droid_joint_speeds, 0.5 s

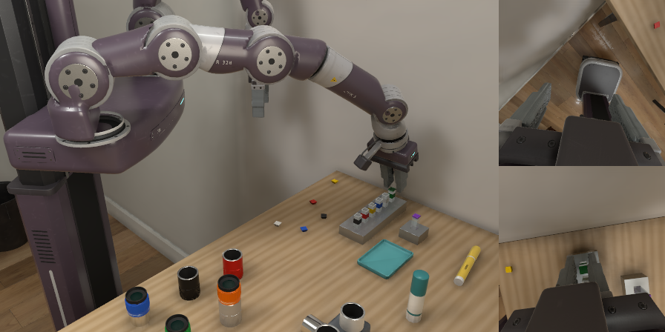R joints -18 78 8 37 17 42 -46, 642 50 66, 21 27 -94, 80 -60 1, 21. L joints 5 7 28 127 0 18 -5, 317 214 183, 0 0 -100, 0 -100 0, 94. Torso joints 762. Camera 450 -922 615, -13 87 -47, 99 13 -2

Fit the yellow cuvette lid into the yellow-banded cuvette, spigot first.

[0.00, -0.07, 0.03, 0.05, 0.00, -0.01, 0.00, 0.78, 0.00, 0.00, 0.00, 0.00, 0.00, 0.00, 0.00, 0.00, 0.000]
